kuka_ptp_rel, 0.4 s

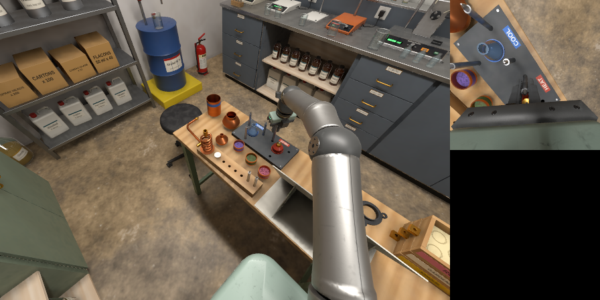R joints -36 65 10 50 -8 56 -17, 599 481 102, 9 14 -99, 87 -49 1, 11. Torso joints 542. Base. Head 46 53. Camera -16 203 765, 42 43 -80, 71 -70 0

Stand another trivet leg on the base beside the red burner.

PTP_REL {A1 0.33, A2 0.25, A3 0.28, A4 0.37, A5 0.23, A6 -0.56, A7 -0.26}
GRIP(0.3)
